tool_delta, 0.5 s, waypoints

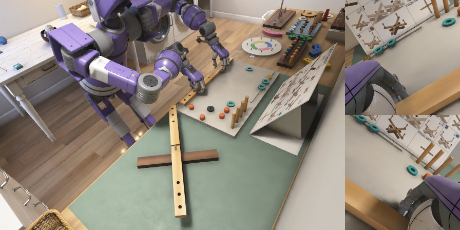R 53 692 888, 1 100 0, 78 0 -63, 28, tips 15 27 124, 23 69 125, 6 69 125, -10 41 58. L 197 692 1064, -6 99 -8, -77 0 63, 28, tips 15 -26 124, 24 -69 125, 6 -69 125, -10 -41 58. Base. Camera 736, -7 70 71, 99 10 0

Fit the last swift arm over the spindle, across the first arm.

R485494406500499515485t503533487i498482495m500482493r500501498 L527478408499500515485t502475491i499514496m499513495r499498498 B500500500
